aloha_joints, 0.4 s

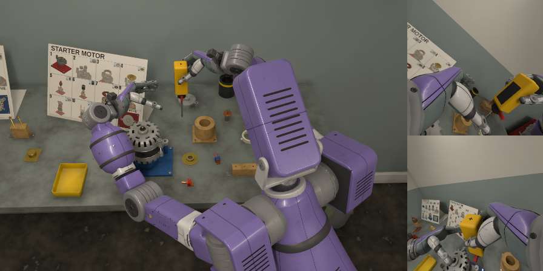R joints 106 18 -31 108 39 -105 89, 583 -31 390, 33 63 -70, 90 -42 4, 35, tips 20 26 127, 21 77 127, 3 75 128, -13 73 123. L joints 94 13 -10 61 89 -84 27, 632 37 314, -41 -87 -26, -91 42 0, 96, tips 15 12 123, 21 -106 124, 4 -106 125, -13 -107 122. Torso joints 381. Base. Camera -216 510 1151, 53 -42 -73, -60 -80 2
[1.644, 0.229, -0.182, 1.058, 1.561, -1.461, 0.464, 1.00, 0.015, 0.012, 0.123, 0.021, -0.106, 0.124, 0.004, -0.106, 0.125, -0.013, -0.107, 0.122, 1.848, 0.319, -0.535, 1.883, 0.688, -1.828, 1.559, 0.37, 0.020, 0.026, 0.127, 0.021, 0.077, 0.127, 0.003, 0.075, 0.128, -0.013, 0.073, 0.123, 0.381, 0.000, 0.000, 0.000]

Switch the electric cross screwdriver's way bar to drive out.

[1.643, 0.229, -0.182, 1.061, 1.560, -1.461, 0.465, 1.00, 0.015, 0.012, 0.123, 0.021, -0.106, 0.124, 0.004, -0.106, 0.125, -0.013, -0.107, 0.122, 1.850, 0.315, -0.536, 1.881, 0.685, -1.826, 1.562, 0.21, 0.019, 0.067, 0.111, 0.021, 0.062, 0.124, 0.004, 0.062, 0.124, -0.012, 0.061, 0.121, 0.381, 0.000, 0.000, 0.000]
